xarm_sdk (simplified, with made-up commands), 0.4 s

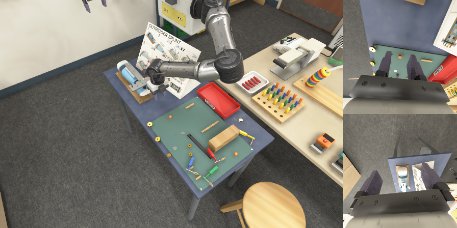R 380 -360 341, 0 0 -100, -100 -1 0, 94. L 413 270 129, 0 0 -100, -100 7 0, 40. Base. Camera 817 871 927, -38 -46 -80, -77 64 -1
right.set_servo_cartesian([379.7, -359.7, 340.5, -179.9, 0.1, -89.4])
right.set_gripper_position(850)
left.set_servo_cartesian([412.9, 269.7, 129.0, 180.0, -0.1, -94.0])
left.set_gripper_position(359)
base.move(0.0, 0.0, 0.0)

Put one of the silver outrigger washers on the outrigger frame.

right.set_servo_cartesian([379.8, -359.7, 340.5, -180.0, 0.0, -89.4])
left.set_servo_cartesian([413.7, 361.1, 91.1, 180.0, -0.1, -94.5])
base.move(-0.2, 0.0, 0.0)
